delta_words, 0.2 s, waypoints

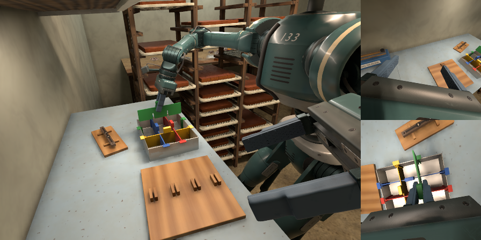R -106 316 740, -34 93 -13, -34 1 94, 11. L 76 149 174, -89 44 15, 23 14 96, 110. Base. Camera 1261, -3 45 89, 100 6 0

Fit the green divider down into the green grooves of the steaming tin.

R right 2 down 21 away 2 tipaway 0 close 11 L right 0 B500499500
